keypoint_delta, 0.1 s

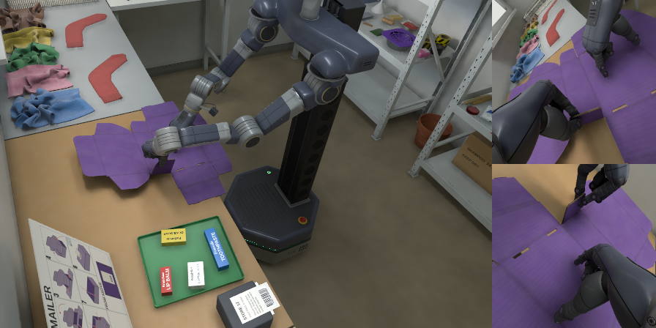R -132 1066 1111, 9 100 2, -75 8 -66, 64, tips 15 -10 124, 15 94 127, 6 43 74, -10 40 66, -21 39 59. L -200 1017 961, -1 100 -1, 53 0 -85, 0, tips 14 -36 124, 17 -48 125, 6 -45 63, -10 -43 56, -22 -42 51. Base. Camera 1087, 7 72 69, 100 -10 0

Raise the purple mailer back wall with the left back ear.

R497517497514493514508505509t500501500i501504500m500500500r500500500l500500500 L521495511485499492486499492t506469485i506531481m500500500r500500500l501501501 B500500500
